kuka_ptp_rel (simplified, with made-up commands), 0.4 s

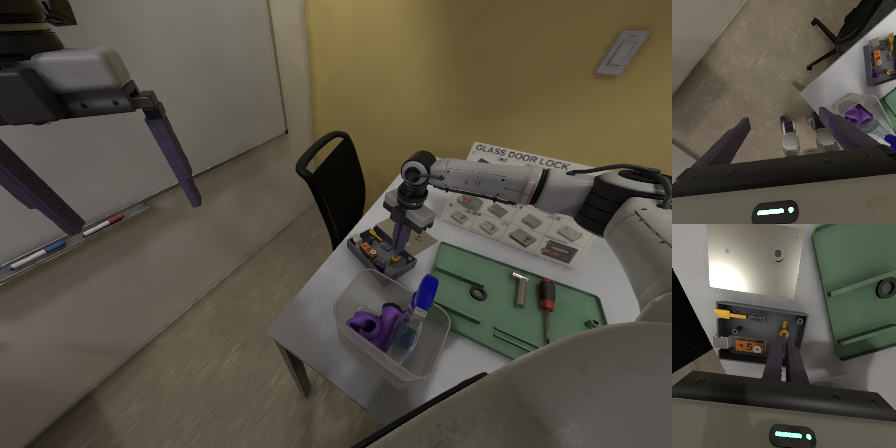R joints 74 60 -85 90 -98 81 110, 482 -374 92, 0 -1 -100, -98 -18 0, 7. L joints 128 25 -105 83 -57 97 -125, 465 121 407, 0 0 -100, 0 -100 0, 128. Torso joints 371. Base. Head -23 43. Camera 146 -32 595, 67 -29 -68, -39 -92 0

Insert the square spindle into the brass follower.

R: PTP_REL {A1 0.01, A2 -0.40, A3 0.06, A4 -0.71, A5 0.02, A6 0.02, A7 -0.32}
R: GRIP(0.3)
